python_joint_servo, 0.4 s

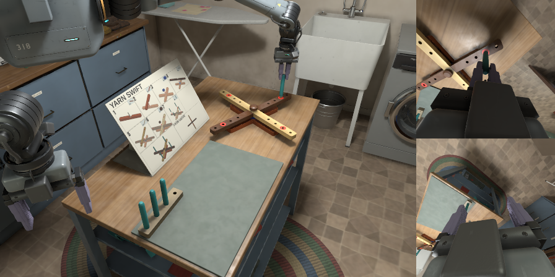R joints 83 -15 6 11 -64 -98 78, 659 -10 332, 0 0 -100, 0 -100 0, 94. L joints 60 100 -112 46 -51 37 -155, 50 864 163, 0 0 -100, 40 92 0, 17. Torso joints 789. Base. Camera 1119 132 789, -75 26 -61, 35 94 -3
right.servo_j([1.447, -0.269, 0.100, 0.186, -1.115, -1.718, 1.366])
right.gripper.move(0.094)
left.servo_j([1.051, 1.753, -1.955, 0.811, -0.895, 0.643, -2.711])
left.gripper.move(0.017)
torso.move(0.789)
base.move(0.000, 0.000, 0.000)

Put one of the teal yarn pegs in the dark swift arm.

left.servo_j([1.056, 1.736, -1.996, 0.803, -0.856, 0.659, -2.688])
left.gripper.move(0.036)
